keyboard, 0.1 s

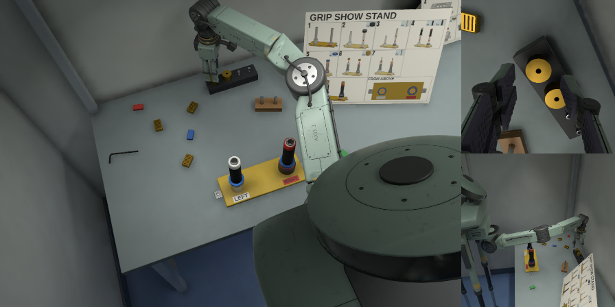R -118 999 858, 0 100 0, 21 0 98, 48. Base. Camera 1893, -5 88 48, 100 6 0

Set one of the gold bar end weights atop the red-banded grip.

> a1 f3 w1
